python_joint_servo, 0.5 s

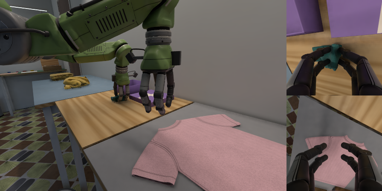R joints 22 -13 61 65 121 147 68, 459 -346 111, 0 0 -100, 86 52 0, 36, tips 18 -26 146, 18 26 147, -18 26 146, -18 -26 146. L joints -25 8 41 43 123 122 -112, 524 64 22, 2 28 -96, -5 -96 -28, 17, tips 19 17 147, 18 -16 147, -18 -18 147, -18 17 147. Torso joints 726. Base. Camera 242 -616 241, 51 81 -28, 84 -54 -4
right.servo_j([0.376, -0.234, 1.056, 1.139, 2.108, 2.567, 1.187])
right.gripper.move(0.036)
right.move_thumb(0.018, -0.026, 0.146)
right.move_index(0.018, 0.026, 0.147)
right.move_middle(-0.018, 0.026, 0.146)
right.move_ring(-0.018, -0.026, 0.146)
left.servo_j([-0.434, 0.146, 0.723, 0.749, 2.143, 2.126, -1.949])
left.gripper.move(0.017)
left.move_thumb(0.019, 0.017, 0.147)
left.move_index(0.018, -0.016, 0.147)
left.move_middle(-0.018, -0.018, 0.147)
left.move_ring(-0.018, 0.017, 0.147)
torso.move(0.726)
base.move(0.000, 0.000, 0.000)

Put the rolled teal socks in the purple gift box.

right.servo_j([0.376, -0.236, 1.058, 1.140, 2.107, 2.568, 1.187])
left.servo_j([-0.284, 0.011, 0.838, 0.895, 2.326, 2.186, -2.056])
left.gripper.move(0.000)
left.move_thumb(0.019, -0.007, 0.137)
left.move_index(0.018, 0.015, 0.132)
left.move_middle(-0.018, 0.015, 0.132)
left.move_ring(-0.018, -0.015, 0.132)
